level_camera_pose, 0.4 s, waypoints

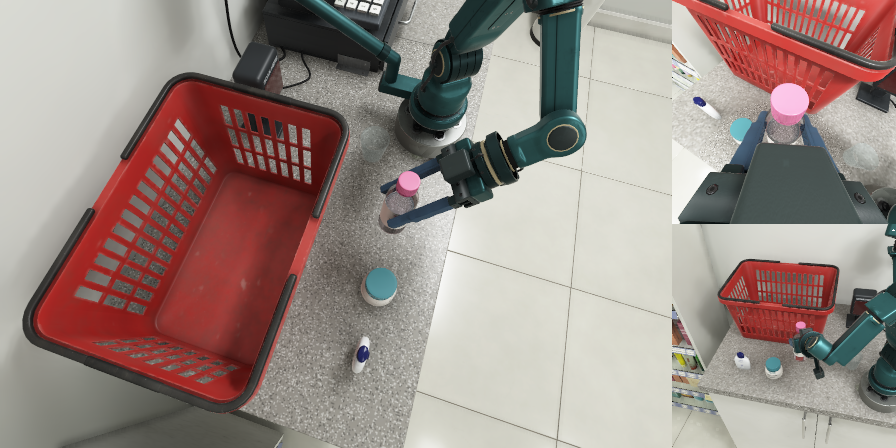R 92 508 227, -75 65 -11, -14 0 99, 46. Camera 684, 1 93 36, 100 -1 0
R523627307425565489486500599046

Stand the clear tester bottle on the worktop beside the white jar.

R527649311425566496494500600042
